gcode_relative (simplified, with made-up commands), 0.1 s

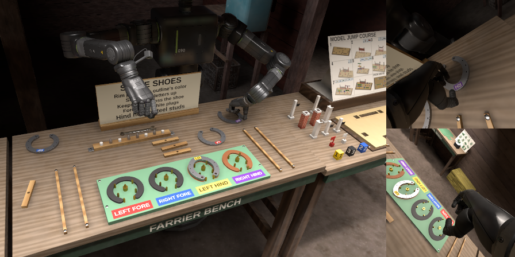R 518 -358 301, 0 0 -100, 94 34 0, 19, tips 17 23 107, 17 71 108, 6 44 74, -10 40 66, -21 39 59. L 291 192 36, 0 0 -100, 97 24 0, 19, tips 17 -23 106, 17 -71 107, 6 -44 75, -10 -40 66, -21 -39 60. Base. Camera 1401 -616 920, -72 37 -59, 40 91 7

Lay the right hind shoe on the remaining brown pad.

T1 G91 G1 X0.0 Y0.0 Z0.0 A0.0 B0.0 C0.0 S18.5
T2 G91 G1 X-0.5 Y0.7 Z-2.7 A0.0 B0.0 C0.0 S18.2
